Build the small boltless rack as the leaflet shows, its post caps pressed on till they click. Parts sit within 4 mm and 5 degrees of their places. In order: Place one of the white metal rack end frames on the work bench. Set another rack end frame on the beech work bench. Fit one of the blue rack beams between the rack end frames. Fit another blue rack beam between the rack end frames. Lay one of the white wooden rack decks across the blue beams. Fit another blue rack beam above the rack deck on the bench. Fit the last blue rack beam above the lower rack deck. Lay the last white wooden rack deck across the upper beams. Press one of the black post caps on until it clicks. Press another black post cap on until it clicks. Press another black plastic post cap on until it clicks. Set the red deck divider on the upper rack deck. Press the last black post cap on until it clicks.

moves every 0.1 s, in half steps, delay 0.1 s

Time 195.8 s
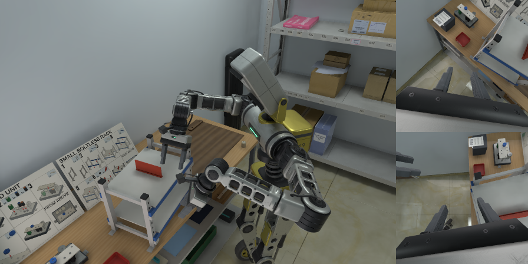C534 R464687463478587455410500544070e479663556 L476695415446584505509500600043e569666384

done
